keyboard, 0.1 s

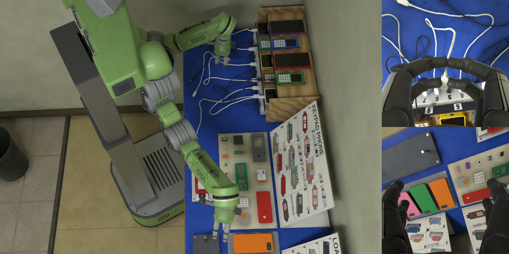R 26 1521 428, 0 100 0, 29 0 96, 126, tips 18 -74 147, 18 74 147, -18 74 147, -18 -74 147. L 36 1583 1160, -5 100 6, 12 -5 99, 0, tips 18 8 129, 18 -3 130, -18 -12 129, -18 10 129. Base. Camera 2527, -6 88 46, 100 6 0

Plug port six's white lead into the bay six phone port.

L> d22 f11 w2 q3
